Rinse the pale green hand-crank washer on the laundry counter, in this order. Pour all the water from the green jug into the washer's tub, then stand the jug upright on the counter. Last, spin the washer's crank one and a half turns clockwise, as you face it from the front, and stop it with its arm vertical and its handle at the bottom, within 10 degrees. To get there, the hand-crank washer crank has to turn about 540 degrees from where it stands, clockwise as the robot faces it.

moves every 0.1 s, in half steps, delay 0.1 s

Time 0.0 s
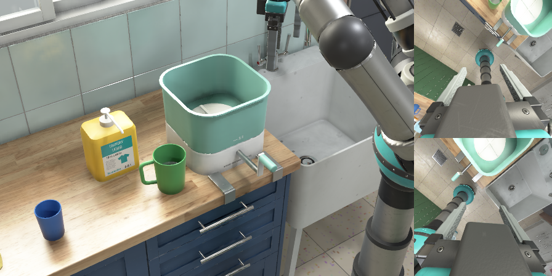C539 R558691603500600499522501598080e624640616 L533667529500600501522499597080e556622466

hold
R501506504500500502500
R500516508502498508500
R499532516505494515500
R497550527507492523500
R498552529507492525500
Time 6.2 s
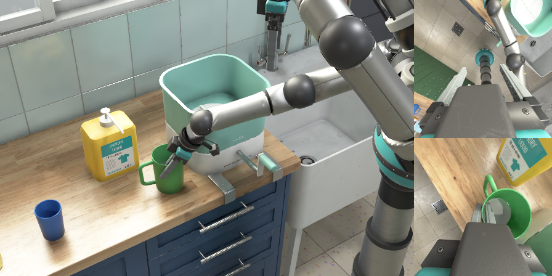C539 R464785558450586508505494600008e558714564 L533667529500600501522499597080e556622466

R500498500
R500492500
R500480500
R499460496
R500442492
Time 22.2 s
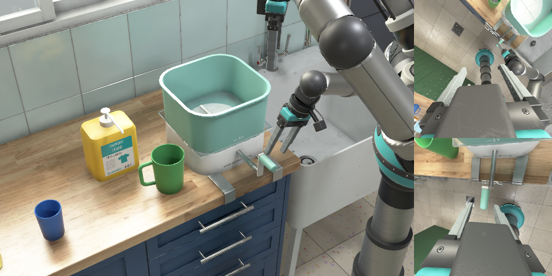C539 R543764558464593494579534551050e612733603 L533667529500600501522499597080e556622466

R488544500
R482556500500500500490
R482556500
R483548497500500500497
R487532499
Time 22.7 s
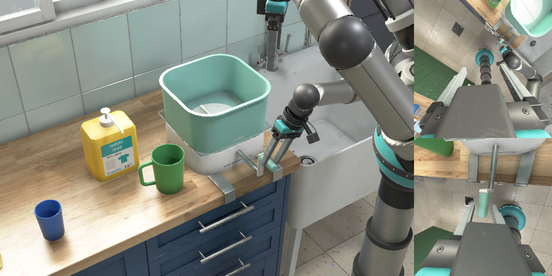C539 R539776558464593494579534551036e614736600 L533667529500600501522499597080e556622466

R494518499
R498508498
hold
hold
R500500502500500500486
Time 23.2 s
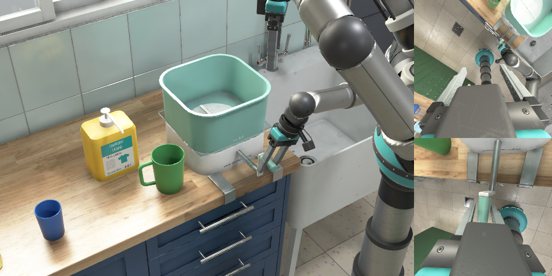C539 R538780558464593494579534551036e614736599 L533667529500600501522499597080e556622466

hold
hold
hold
hold
R509500504
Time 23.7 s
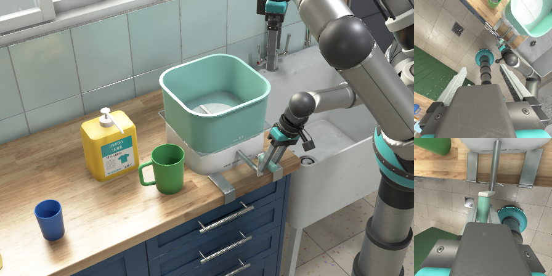C539 R538780558464593494579534551023e614736599 L533667529500600501522499597080e556622466

R521502512
R540514526
R554530536
R556552535
R545570530
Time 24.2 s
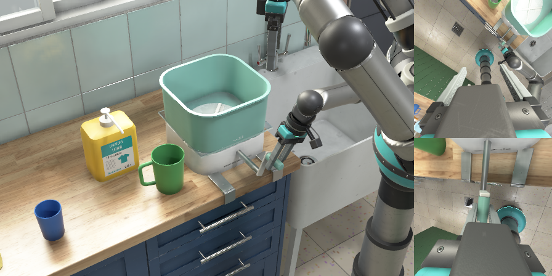C539 R546783563463593493579535550024e626732605 L533667528500600501522499597080e556622466

R526582519
R509588506
R491586496
R474580485e476534464
R460568476
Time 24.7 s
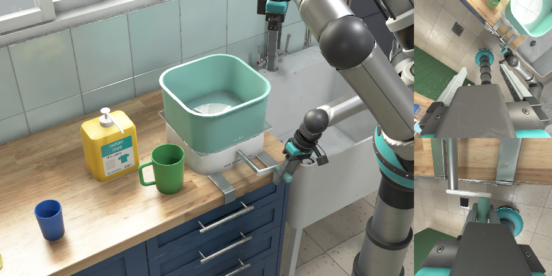C539 R549804565464593494579534550024e628736599 L534667529500600501522499597080e556622466

R449558470500500500500
R439542462
R432524459
R428498456
R430472457
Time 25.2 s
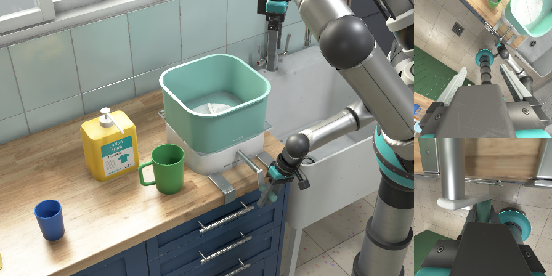C539 R535817556464593494580534550024e614744586 L533667529500600501522499597080e556622466

R439446462
R453430469
R472418481e468492505
R491412494e481488518
R509414506e495486526
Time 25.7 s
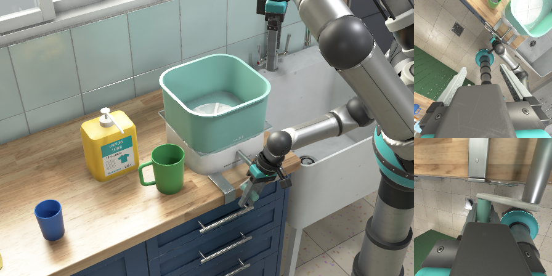C539 R523801548463593493579535550023e605744585 L533667529500600501522499597080e556622466

R524418516
R537426523
R547434529
R556446533
R563460538
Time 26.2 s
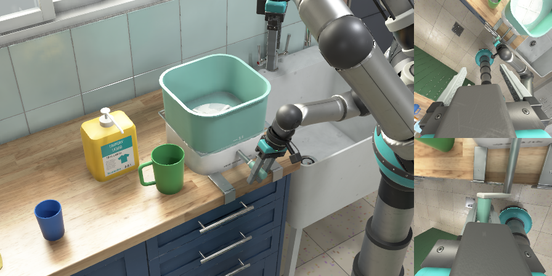C539 R532783554464593493579534550024e612740594 L533667529500600501522499597080e556622466

R566488542
R568514543
R563544540
R552568534
R533584522
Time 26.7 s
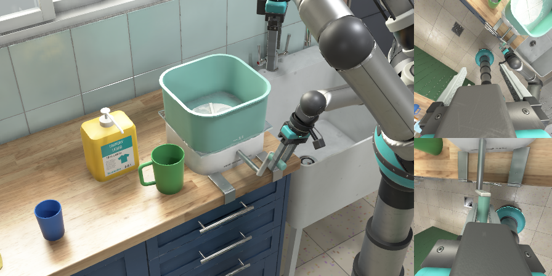C539 R548785564463592493579536550023e630733603 L533667528500600501522499597080e556622466

R514588509e516508489
R495590497
R479584488
R463574477
R451562469
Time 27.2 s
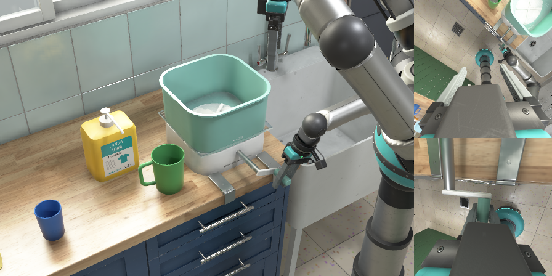C539 R547809564463593494579535550024e629739596 L534667529500600501522499597080e556622466

R446544466
R448526468
R458510476
R472500483
R484496491
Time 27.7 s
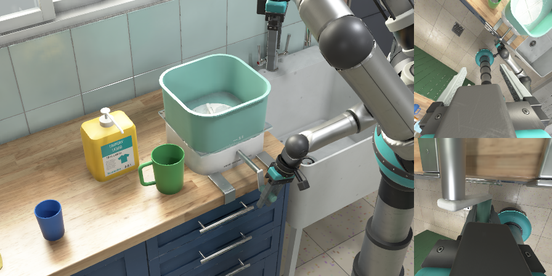C539 R537817557464593494579534550024e619745587 L533667529500600501522499597080e556622466

R491496496
hold
hold
R498496500500500500512
hold
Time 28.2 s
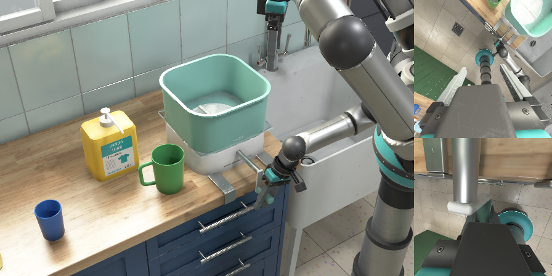C539 R536817556464593494579534550024e618745586 L533667529500600501522499597080e556622466

hold
hold
R502498500500500500540
R508480500500500500540
R519456502500500500535
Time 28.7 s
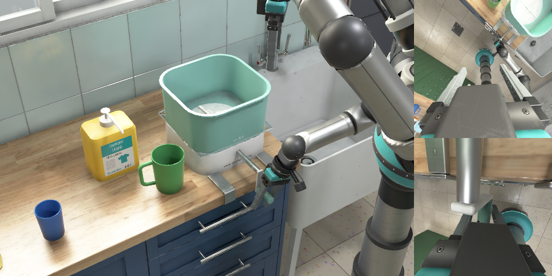C539 R536815556463593494579535550049e619744587 L533667529500600501522499597080e556622466

R527428505
R532408506e521478541
R529402504e512476540
R525408503500500498500
R517430503
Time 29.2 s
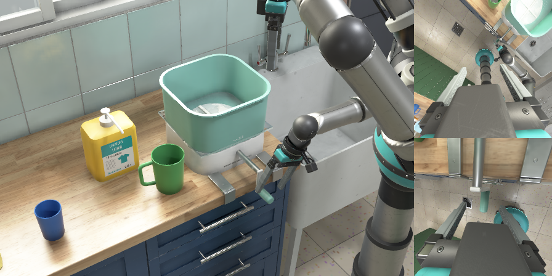C539 R544791558463593493579535550079e623739596 L533667529500600501522499597080e556622466

R511454502
R504478501
hold
hold
hold
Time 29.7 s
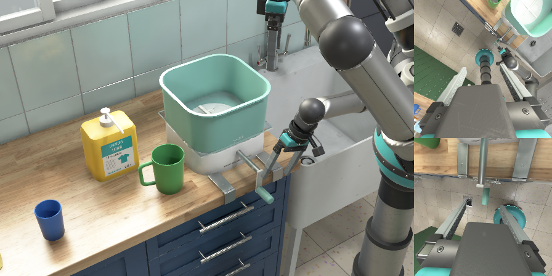C539 R545785558464593493579534550079e623738598 L533667529500600501522499597080e556622466

hold
hold
hold
hold
hold
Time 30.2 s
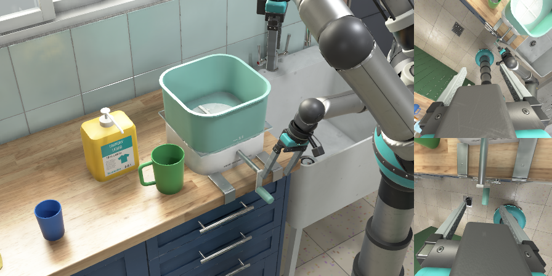C539 R545785558464593493579534550079e623738598 L533667529500600501522499597080e556622466

hold
hold
hold
hold
hold
